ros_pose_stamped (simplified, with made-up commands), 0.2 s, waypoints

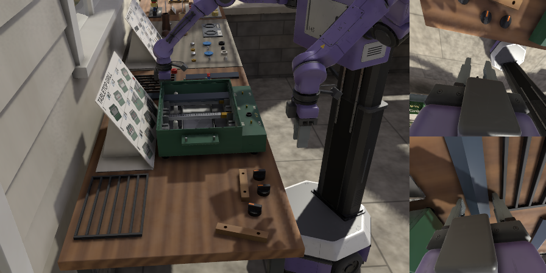R 579 -440 14, 0 0 -100, -39 -92 0, 65. L 478 351 197, 0 0 -100, -39 -92 0, 32. Base. Camera 1127 1092 814, -36 -76 -53, -90 44 -2
right_pose: {position: {x: 0.5795, y: -0.4399, z: 0.0143}, orientation: {x: -0.980, y: 0.201, z: 0.000, w: 0.001}}
right_gripper: {position: 0.0646}
left_pose: {position: {x: 0.4777, y: 0.3506, z: 0.1967}, orientation: {x: 0.980, y: -0.201, z: -0.001, w: 0.001}}
left_gripper: {position: 0.0316}
base: {forward: 0.0000, left: 0.0000, turn_left: 0.000}

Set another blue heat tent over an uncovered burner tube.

right_pose: {position: {x: 0.5796, y: -0.4399, z: 0.0141}, orientation: {x: -0.980, y: 0.201, z: 0.000, w: 0.001}}
right_gripper: {position: 0.0375}
left_pose: {position: {x: 0.4776, y: 0.3508, z: 0.1967}, orientation: {x: 0.980, y: -0.201, z: -0.001, w: 0.001}}
base: {forward: -0.0002, left: 0.0000, turn_left: 0.000}
